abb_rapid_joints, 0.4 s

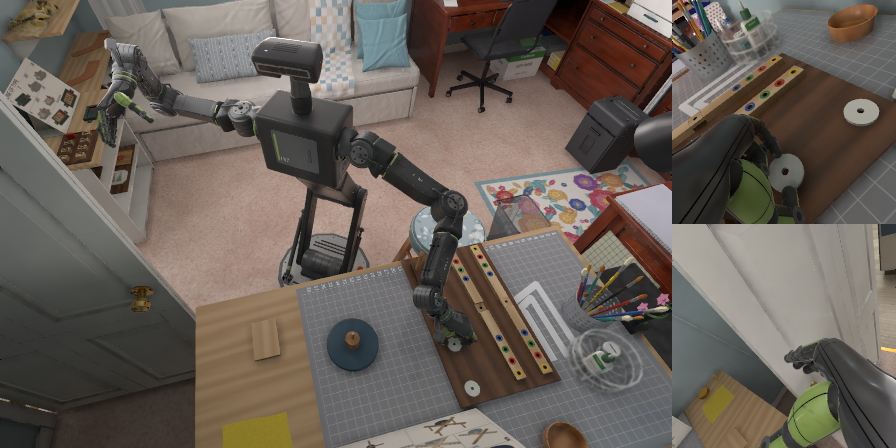R joints 79 86 -18 112 -77 85 -89, 372 -335 1386, 40 77 -49, 84 -52 -13, 96, tips 15 -12 123, 21 106 124, 4 106 125, -13 107 122, -28 104 102. L joints 21 72 -29 82 35 -85 120, 406 655 892, 23 8 -97, 35 -94 0, 21, tips 17 -21 107, 17 -70 108, 6 -44 64, -10 -41 58, -22 -41 52. Torso joints 466. Base. Camera 854 493 1970, -54 -26 -80, -39 92 -3
T_ROB_R: MoveAbsJ [78.9,86.2,-17.7,112.3,-77.0,84.9,-89.3], vmax, fine, tool0;
T_ROB_R: g_MoveTo 96.0;
T_ROB_R: Set_thumb [14.9,-12.0,123.1];
T_ROB_R: Set_index [21.1,105.6,124.2];
T_ROB_R: Set_middle [3.9,106.3,125.3];
T_ROB_R: Set_ring [-12.5,106.7,121.6];
T_ROB_R: Set_little [-28.1,104.4,102.2];
T_ROB_L: MoveAbsJ [20.7,71.9,-28.6,81.6,34.7,-84.9,120.5], vmax, fine, tool0;
T_ROB_L: g_MoveTo 20.7;
T_ROB_L: Set_thumb [16.8,-21.5,107.0];
T_ROB_L: Set_index [17.0,-70.5,107.6];
T_ROB_L: Set_middle [6.3,-43.8,64.4];
T_ROB_L: Set_ring [-9.8,-41.3,57.7];
T_ROB_L: Set_little [-21.7,-41.0,52.1];
Set_torso [465.9];
Set_base [0.0,0.0,0.0];

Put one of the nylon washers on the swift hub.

T_ROB_R: MoveAbsJ [78.9,86.3,-17.7,112.3,-76.9,84.8,-89.3], vmax, fine, tool0;
T_ROB_L: MoveAbsJ [20.1,76.0,-27.1,89.7,37.5,-86.6,118.4], vmax, fine, tool0;
T_ROB_L: g_MoveTo 17.0;
T_ROB_L: Set_thumb [16.9,-23.5,106.0];
T_ROB_L: Set_index [17.9,-66.5,106.6];
T_ROB_L: Set_middle [6.3,-44.3,66.2];
T_ROB_L: Set_ring [-9.8,-42.3,58.7];
T_ROB_L: Set_little [-21.1,-40.3,52.5];
Set_base [0.0,0.1,0.0];
